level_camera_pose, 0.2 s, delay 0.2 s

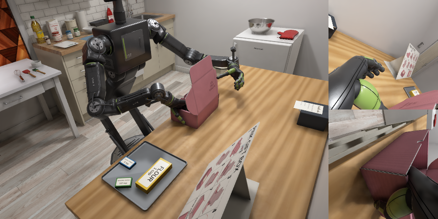R 60 660 888, 45 79 -42, 47 19 86, 3, tips 17 31 124, 21 51 122, 6 47 126, -12 44 120, -27 49 109. L 296 520 1024, -74 14 -65, -66 1 75, 94, tips 15 14 122, 21 -95 125, 4 -95 125, -13 -95 121, -28 -97 106. Base. Camera 1519, -4 55 83, 100 7 0
R515665472545579458547519586003t500500500i500500500m500500500r500500500l500500500 L574630506426514435434501575094t500500500i500500500m500500500r500500500l500500500 B500500500

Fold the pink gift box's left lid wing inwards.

R515669471544579458547520586000t502532486i499491496m498489494 L578630507426514435434501575068t500482502i500512500m500512500r500513500l500510503
